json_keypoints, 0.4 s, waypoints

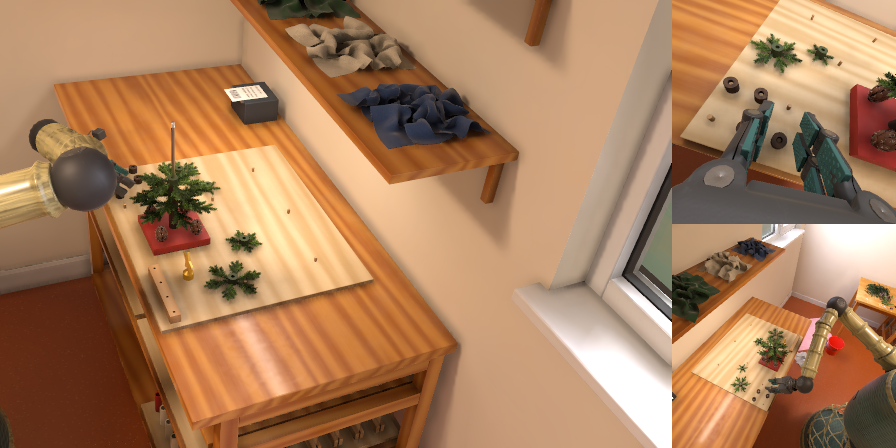R 600 257 879, 66 24 -71, 34 -94 0, 38. Camera 699 -1456 2084, 21 77 -61, 98 -18 12
{"arm": {"points": [521.1, 227.9, 964.8, 590.4, 283.8, 879.4, 610.1, 229.8, 879.3]}}

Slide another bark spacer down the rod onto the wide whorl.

{"arm": {"points": [522.2, 226.8, 950.3, 591.5, 282.7, 864.8, 611.1, 228.6, 864.8]}}
